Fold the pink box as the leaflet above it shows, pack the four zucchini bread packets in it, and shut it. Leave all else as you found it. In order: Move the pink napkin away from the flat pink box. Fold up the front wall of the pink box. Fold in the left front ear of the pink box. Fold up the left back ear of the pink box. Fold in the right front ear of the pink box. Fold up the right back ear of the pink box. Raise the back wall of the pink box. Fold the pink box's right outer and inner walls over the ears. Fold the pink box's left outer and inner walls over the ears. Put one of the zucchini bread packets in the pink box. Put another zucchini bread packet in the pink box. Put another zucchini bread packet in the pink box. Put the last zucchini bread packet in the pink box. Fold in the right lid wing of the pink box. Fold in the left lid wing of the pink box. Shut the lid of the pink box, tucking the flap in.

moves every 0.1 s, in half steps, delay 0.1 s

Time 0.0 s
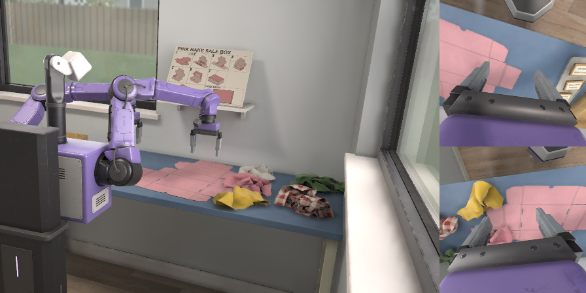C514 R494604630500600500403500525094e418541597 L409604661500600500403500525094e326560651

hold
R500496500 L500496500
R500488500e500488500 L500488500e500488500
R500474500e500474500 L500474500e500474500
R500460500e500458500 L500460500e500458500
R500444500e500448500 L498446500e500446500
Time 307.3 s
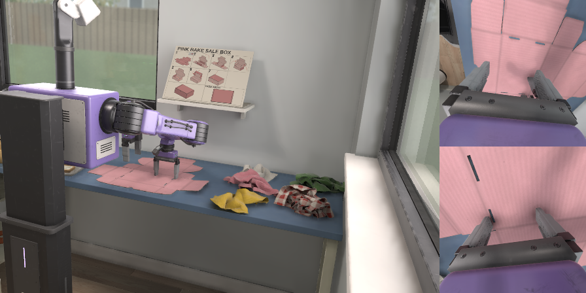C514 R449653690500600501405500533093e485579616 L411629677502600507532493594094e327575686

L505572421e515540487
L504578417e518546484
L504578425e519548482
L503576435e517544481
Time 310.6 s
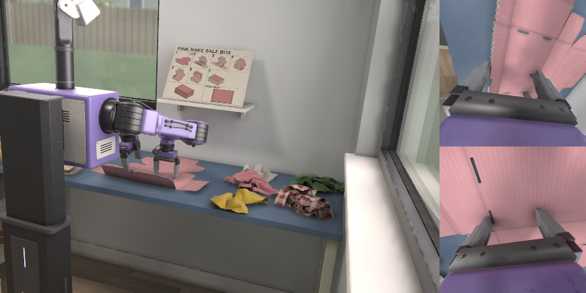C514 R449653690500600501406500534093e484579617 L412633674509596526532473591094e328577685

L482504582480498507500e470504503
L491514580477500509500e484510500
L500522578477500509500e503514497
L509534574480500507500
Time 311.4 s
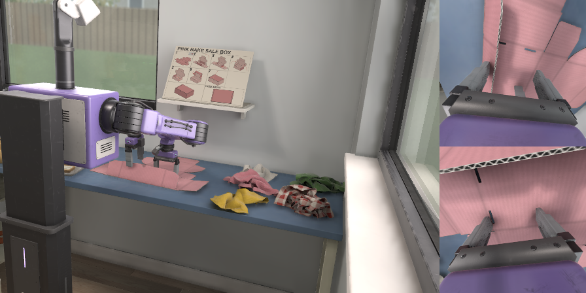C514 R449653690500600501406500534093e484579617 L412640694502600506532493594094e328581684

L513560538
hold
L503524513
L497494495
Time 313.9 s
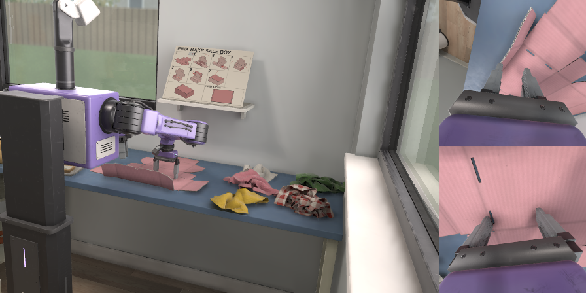C514 R449653690500600501406500533093e484579616 L399628676518597483487519597041e303578685

L432504485446414477500e351522445
L431504487448414477485e351510435
L431504489448414477500e358500424
L432504492448416477489e362490415
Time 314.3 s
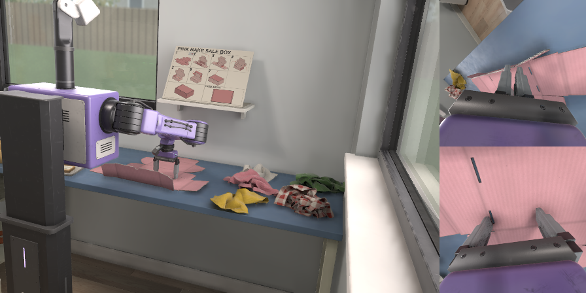C514 R449653690500600501406500533093e484579616 L388628673541587471452547574011e281581676

L438512493450420478500
L446526495455430481500
L463556499468450486500
L479584503
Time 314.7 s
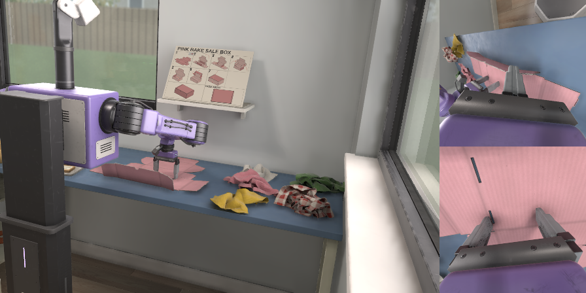C514 R449653690500600501406500533093e484579616 L378630672562574472436568536000e264578664

L494602509
L502602519e516540500
L511578538e527540509
L519550558e533536516
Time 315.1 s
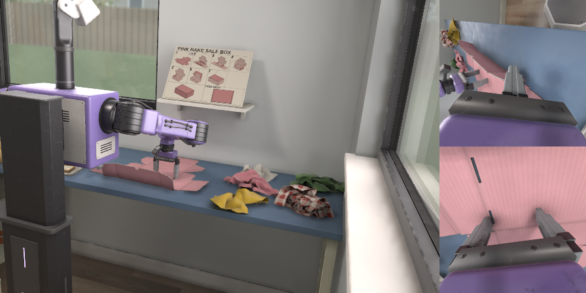C514 R449653690500600501406500533093e484579616 L377644673566570474435571527000e265583663

L532518572e541526526
L546504575e551524535
L566488567e560522541
L574480553e564520540
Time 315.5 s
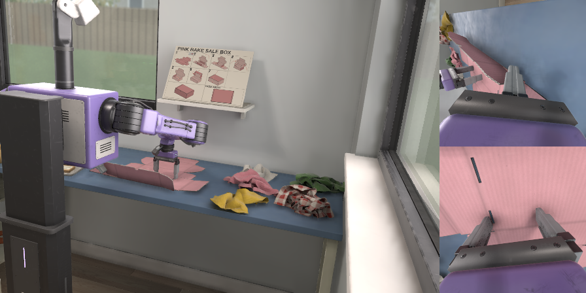C514 R449653690500600501406500533093e485579616 L381647682566570474435571527000e271587667

L583484541
L589488534
L590494528
L587498521
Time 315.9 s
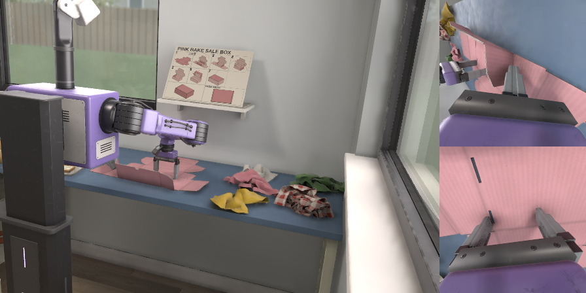C514 R449653690500600501406500533093e485579616 L393645688566571473435571527000e282590673

L581504499e565518522
L572510476e551520512
L555516450
L540522438
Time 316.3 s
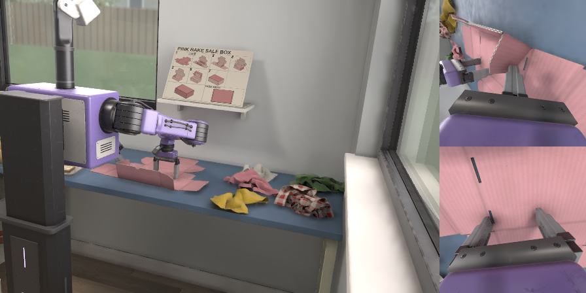C514 R449653690500600501406500533093e485579616 L404645688566571473435571527000e291592676

L524520442
L511516464
L502504500
L493494535
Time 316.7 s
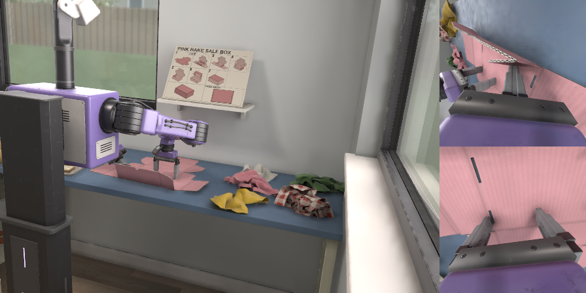C514 R449653690500600501406500533093e484579616 L408647679566571474435571527000e291593676

L477486562e489490502
L460482571e478488497
L448486560e465488492
L445492538
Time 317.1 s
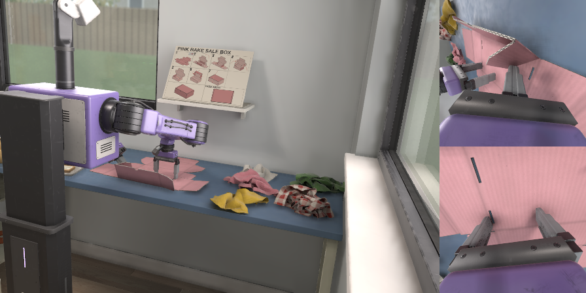C514 R449653690500600501406500533093e485579616 L404645687566571474435571527000e289592676

L458498519
L477500509
hold
hold
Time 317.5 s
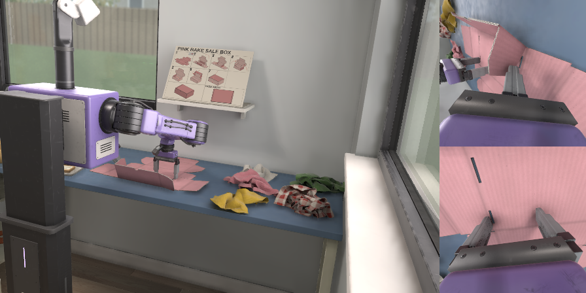C514 R449653690500600501406500533093e485579616 L397644690566571474435571527000e285590675

hold
L485502519499500504500
L471502536502500509510
L461502567506498518509
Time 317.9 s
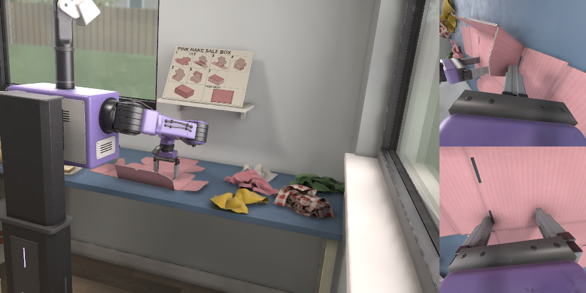C514 R449653690500600501406500533093e484579616 L396644691565571474434570527010e284589675

L467504593511500530514e525476523
L489508615515500541500e565474538
L511512622519500550527e601472549
L534514613520500554500e627468552
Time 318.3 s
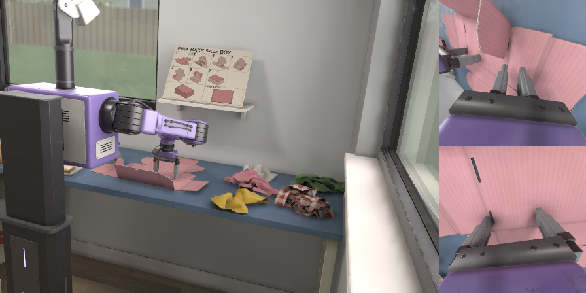C514 R449653690500600501406500533093e485579616 L392645705552583479423556531050e291586679

L548516598522500555528e643466545
L556516582524500555500e651468532
L559516572522500553516
L555520561521498548500
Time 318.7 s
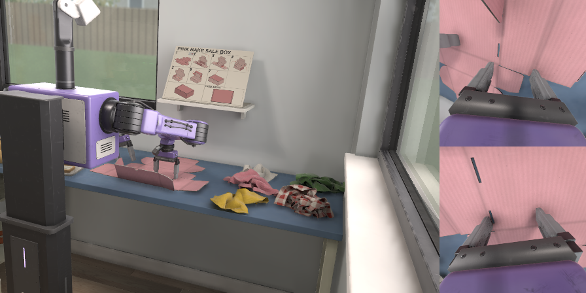C514 R449653690500600501406500533093e484579616 L399647719527595488412530536094e312581685

L545522550517498539500
L533524535512498526500
L518524519507500514500
L510520511
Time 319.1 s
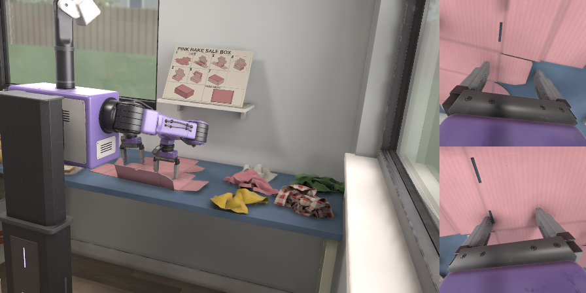C514 R449653690500600501406500533093e484579616 L405650724511599495408512537094e329579684

L505514505
hold
hold
hold
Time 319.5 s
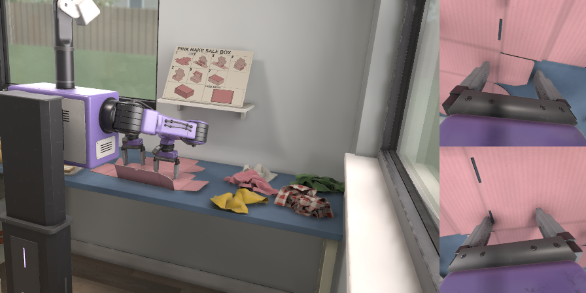C514 R449653690500600501406500533093e484579616 L405651725510599496408511537094e330579684

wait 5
L503508503
L506512501
L511516498
L513516497
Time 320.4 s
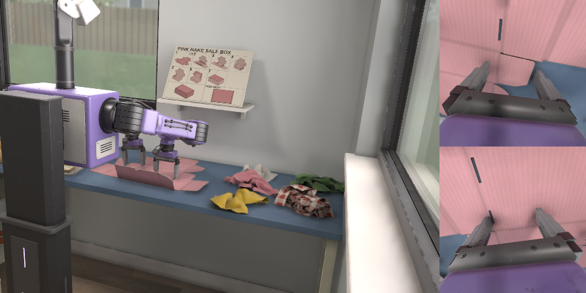C514 R449653690500600501406500533093e484579616 L405652724510599496408511537094e330580684

L518512494
L522510493500500500500
L524510494
L522508495
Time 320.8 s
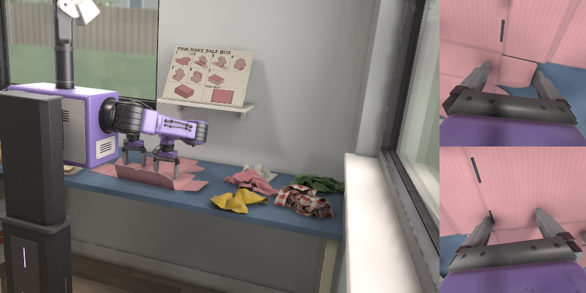C514 R449653690500600501406500533093e485579616 L406652724508600497408509537094e333579683

L519500496
L517490496
L519476496e495496503
L522462495
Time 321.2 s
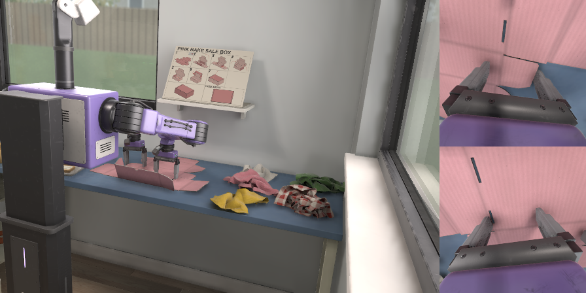C514 R449653690500600501406500533093e485579616 L407651724508600497408509537094e333579683

L527452492
L533446490
L545446484
L554450480
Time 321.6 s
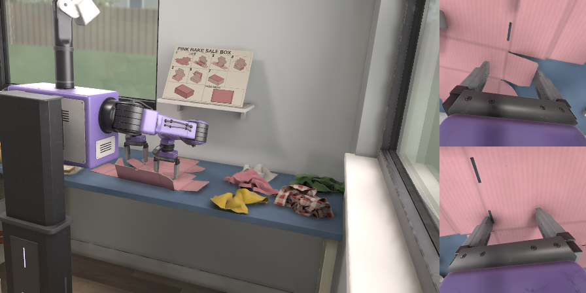C514 R449653690500600501406500533093e485579616 L410643723508600497408509537094e333575684

L563460478
L565468479499500498484e546492487
L564482481e552496482
L562496480499500498460
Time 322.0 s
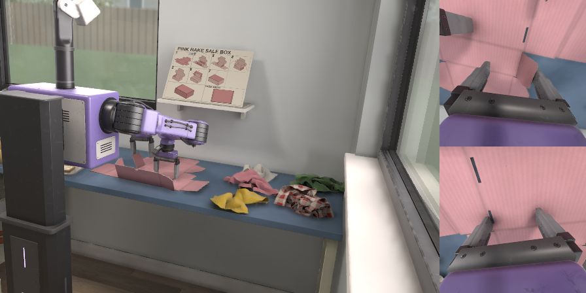C514 R449653690500600501406500533093e485579616 L419637719509600497408510537078e340573683

L553516484498500500462
L542534488498500500461
L531552493
L522564495
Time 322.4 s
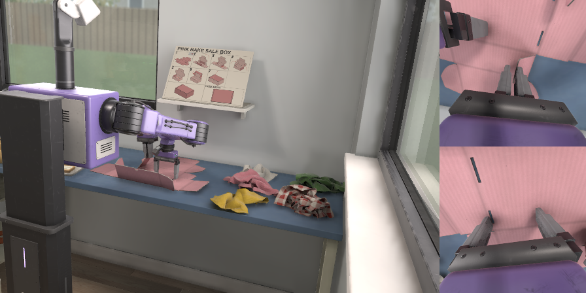C514 R449653690500600501406500533093e485579616 L425640716510599496408511537013e347574679

L517568498
L515560499
L508538502
L499510506
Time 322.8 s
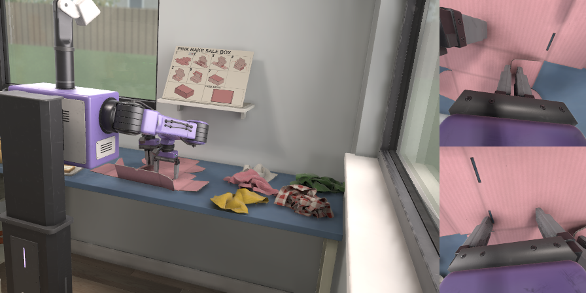C514 R449653690500600501406500533093e485579616 L427648715510599496408511537013e352578676

L478474515e461490524
L457446523e437480538
L443426529e422474543
L436420534
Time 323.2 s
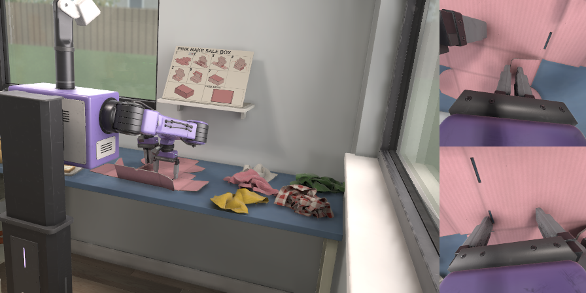C514 R449653690500600501405500532093e484579617 L424642716511599496408511537013e345575680

L448426528
L466434521
L487452511
hold
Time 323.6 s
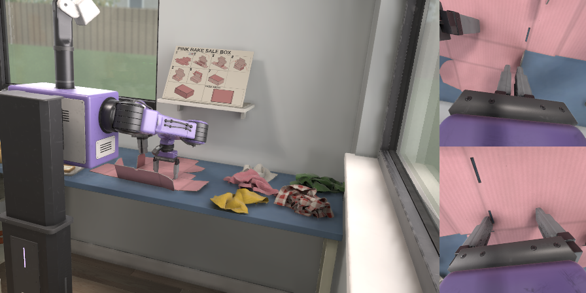C514 R449653690500600501405500532093e485579616 L417631719510599496408511537013e337570684

hold
hold
hold
hold
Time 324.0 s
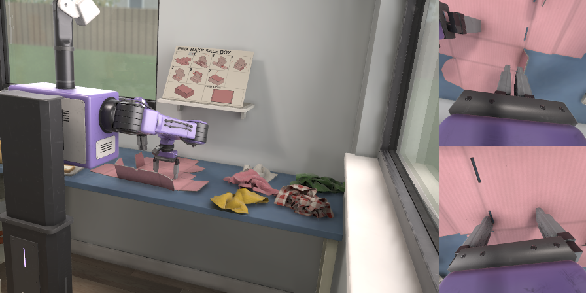C514 R449653690500600501405500532093e484579616 L416630720510599496408511537013e337570684

hold
R503508495 L503506495501500502514
R504484493498502500500e511492490 L502506482501500504540
R505446489498506500500e517478488 L502508466502500507500
R506408483500508502488e525464481 L502506451504498509534
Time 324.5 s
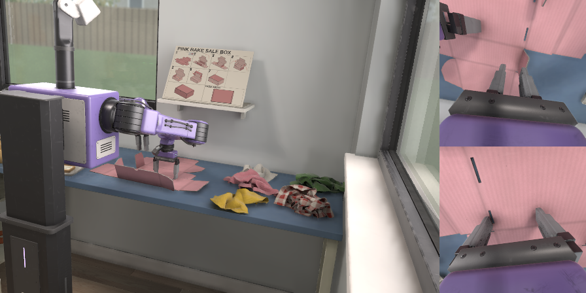C514 R449653689500600500405500533093e486578615 L417630719509600496408509537053e336570684

R502382466504508509500 L498504440505500512500
R500384440508506518473 L497506437505500512514
R500404405512504534500 L499522444503500511500
R501422377515502547478e577480336 L503540453502500509500e507516496
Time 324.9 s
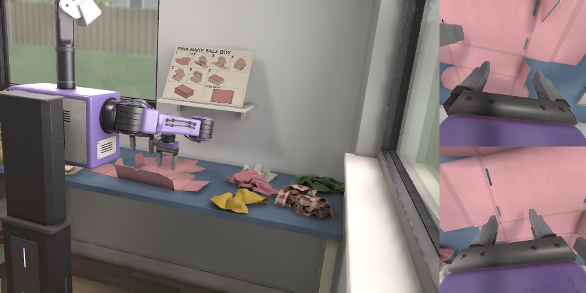C514 R450636684495600503407495536054e493571607 L416631710503600499407503537094e335568685

R506442355521500557500 L506570468e514536491
R511456344524500563481 L507592479e513548487
R520476340525500568500 L505600489e520554484
R528494344526500570487 L503596495
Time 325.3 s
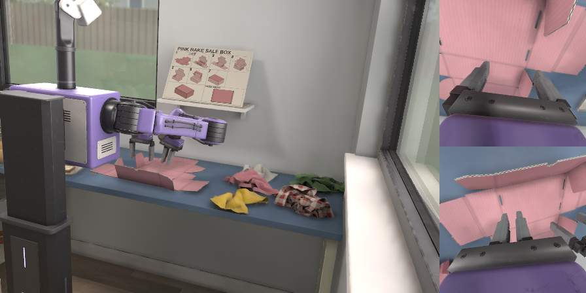C514 R451628664468594513413465534013e502569575 L417641705500600500407500537094e338574683

R534516358525500566500 L502576499
R534534379523502557500 L502558499
R527562414517502539500 L500544500
R518588451511502523500 L500536502
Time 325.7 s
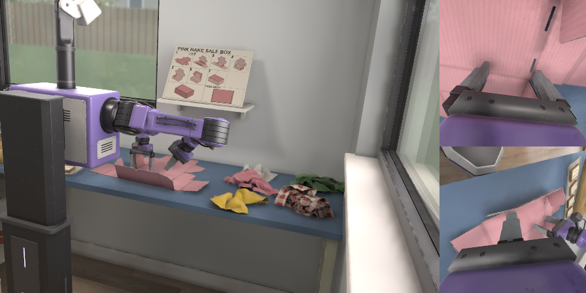C514 R455630643439576523429435528000e499561549 L418652705500600500407500537094e340579681

R512602484 L498530501
R512602509 L498534501
R521580534 L498536501
R528550554
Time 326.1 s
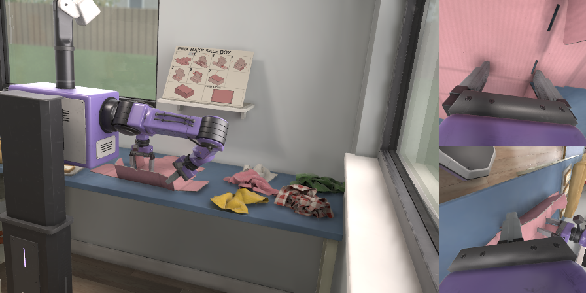C514 R457644639434571526434429525000e500565553 L418653705500600500407500537094e340579681

R528518573
R520498585
R502486593
R486480591
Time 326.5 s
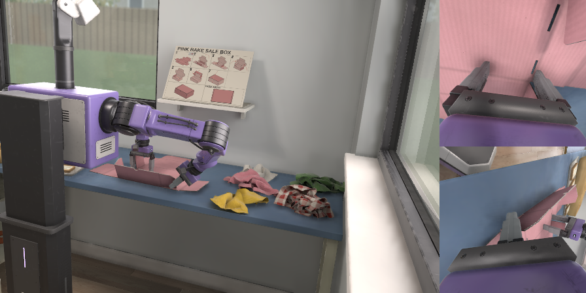C514 R461647648434571526434429525000e502569562 L418653705500600501407500537094e340579681

R468482589e501530562
R460486587e499528562
R457492584
R452498577
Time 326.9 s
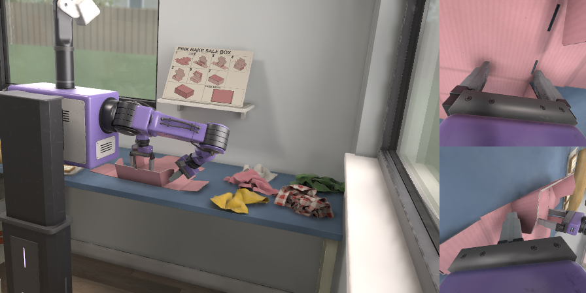C514 R457644660434571526434429526000e502573571 L418653705500600501407500537094e340579681

R443504558
R432512535
R427518505
R430522485
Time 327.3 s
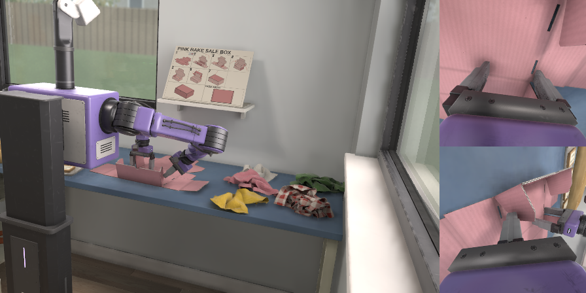C514 R448644668435571526434430526000e501576578 L418653705500600500407500537094e340579681

R446522477
R467516482
R500506502
R530494522
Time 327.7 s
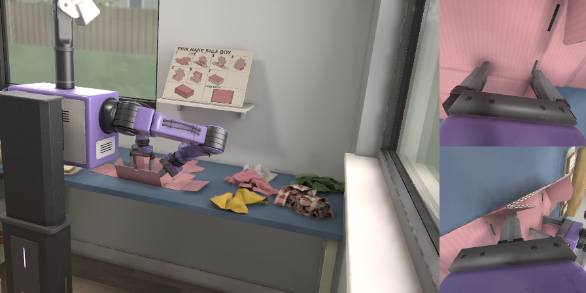C514 R439647665435571527434429526000e501576578 L418653705500600501407500537094e340579681

R561486529
R578482525e501496494
R581486507
R568492492
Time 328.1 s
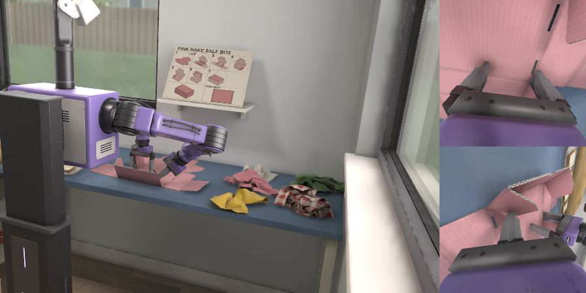C514 R447644668435571527434429526000e501575577 L418653705500600500407500537094e340579681

R546498489
hold
hold
R505504503
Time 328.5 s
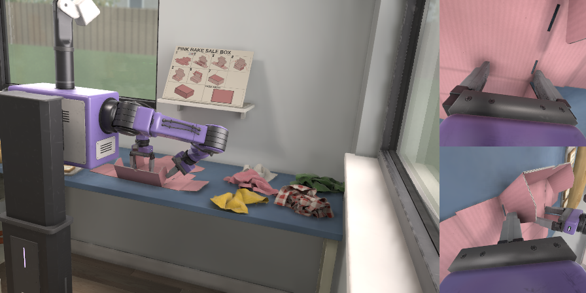C514 R454643665435571527434429526000e502574574 L418653705500600501407500537094e340579681

hold
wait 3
R502504507
R504506509
R505506512
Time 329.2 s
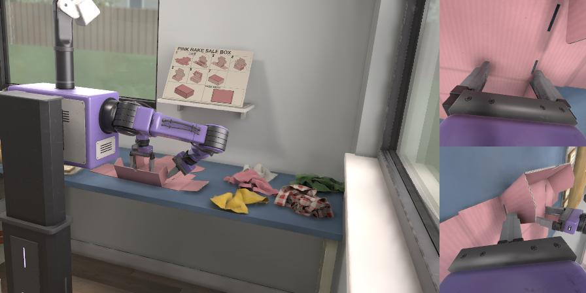C514 R454643665435571526434429526000e502574574 L418653705500600501407500537094e340579681

hold
R504506509
hold
hold
R524504504497500497500
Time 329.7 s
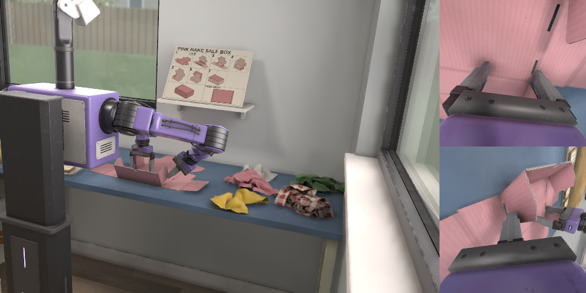C514 R455644666435571526434429526000e501574575 L418653705500600501407500537094e340579681

R548504507496500493510
R576504525492500484509
R590506546488500472524
R589510575483500461500e491500578
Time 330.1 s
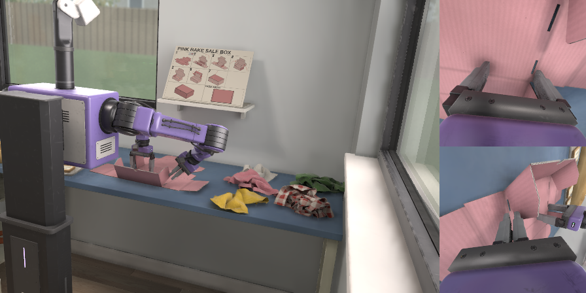C514 R461644667438574525431433527008e502573577 L418653705500600501407500537094e340579681

R577514599479500452530e482502609
R556516608478500447500e473502621
R536516607478500445528
R519516601479500443500
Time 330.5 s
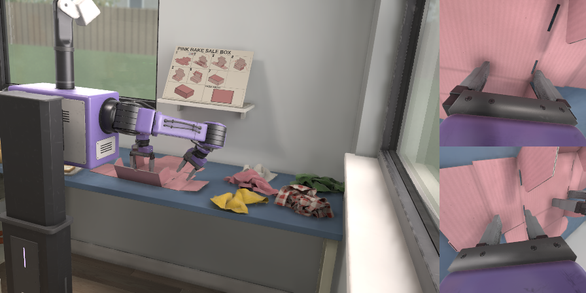C514 R472645680456588517418453532065e498574593 L418653705500600500407500537094e340579681

R508518595480502446516
R504520583483502451500
R504524569485502459500
R503526548490500473500
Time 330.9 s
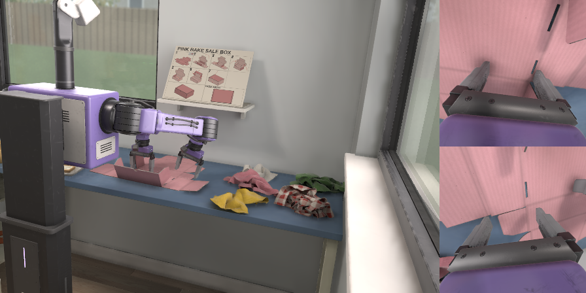C514 R473647693481598507409480536094e491572610 L418653705500600500407500537094e340579681

R503528530
R503522515
hold
hold
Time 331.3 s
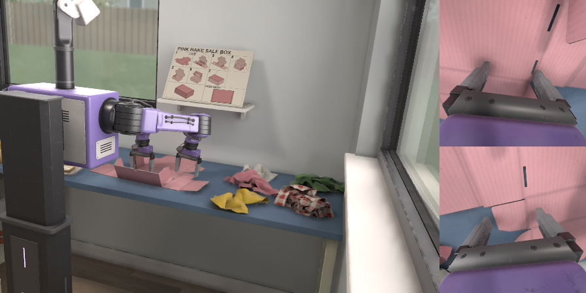C514 R473650697490599504408489537094e487572615 L418653705500600500407500537094e340579681

hold
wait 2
R501508506
R499512506
R494516507
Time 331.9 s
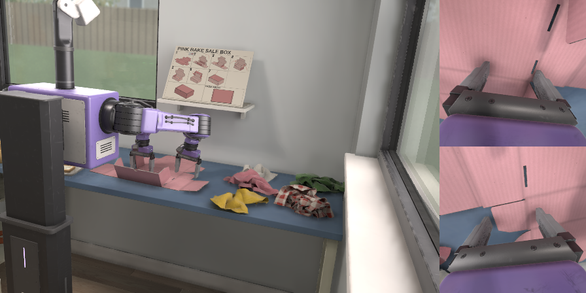C514 R473651697490599504407489536094e487572615 L418653705500600501407500537094e340579681

R490518508
R487516511
R485512513
R483510512
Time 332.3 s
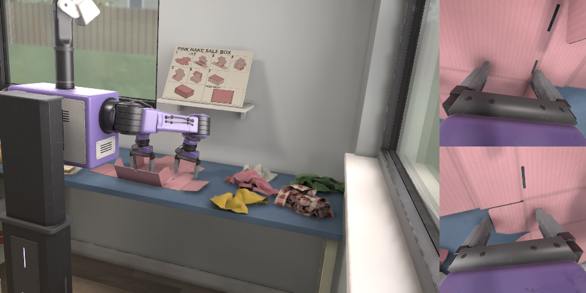C514 R472652697491600504407490537094e486573616 L418653705500600501407500537094e340579681

R483508512
R485502513e498506501
R485492511e500506498
R483478512e503500497
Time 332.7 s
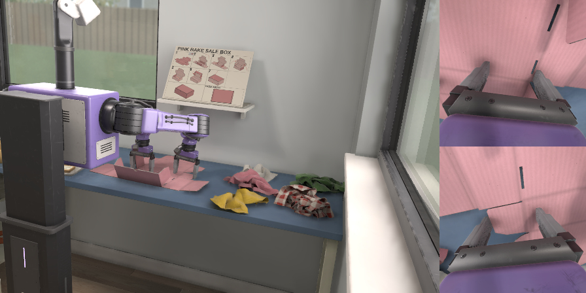C514 R471652697492600503407492537094e486573617 L418653705500600500407500537094e340579681

R481466512e505488497
R476456515
R467450517
R458448521
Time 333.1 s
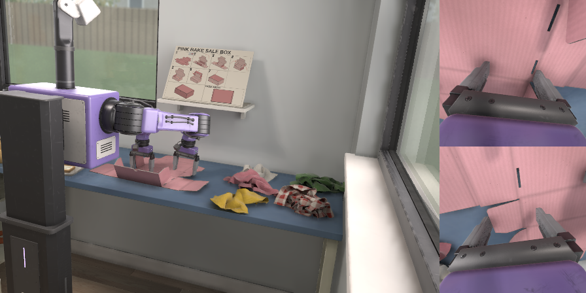C514 R470646698493600503407492537094e486570617 L418653705500600501407500537094e340579681

R449450525
R438460528
R433470531501500506486e482490522
R430488532e478500523
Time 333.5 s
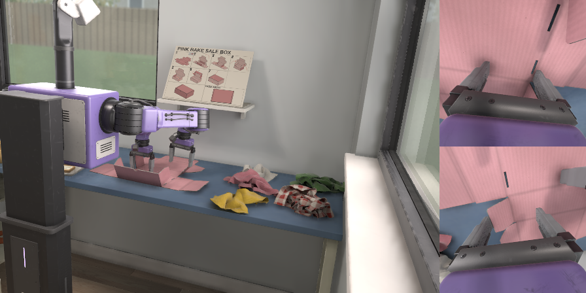C514 R463637701493600503407493537086e485566619 L418653705500600501407500536094e340579681

R430506532501500506460
R442530527501500506461
R458550521501500504463
R476562515
